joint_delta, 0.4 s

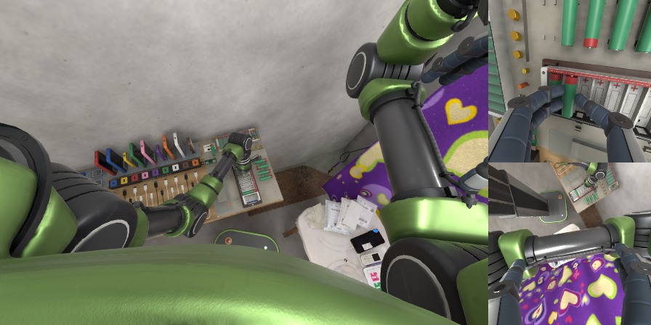R joints -3 76 130 -2 114 2, 271 -207 1622, 0 0 -100, 100 0 0, 126, tips 0 -75 146, 12 74 147, -12 74 147. L joints -18 7 75 17 -100 44, 472 86 886, 23 11 -97, -87 -42 -25, 13, tips 0 14 145, 12 -15 146, -12 -16 146. Torso joints 832. Base. Head 10 66. Camera 94 10 1814, 40 7 -91, 17 -99 0

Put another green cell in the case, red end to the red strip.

L500500501500500500501t500501500i500499500m500499500 B500500500 E500500
